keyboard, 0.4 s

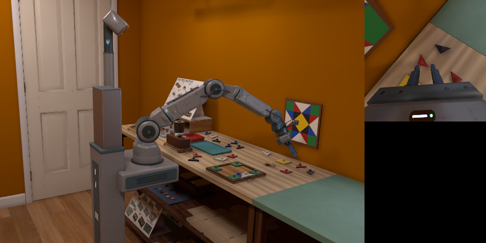R 597 531 1738, 53 84 -15, -27 0 -96, 29. Base. Camera 604, 1 21 98, 100 -2 0

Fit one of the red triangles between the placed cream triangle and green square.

> d12 f18 w7 q1 l1
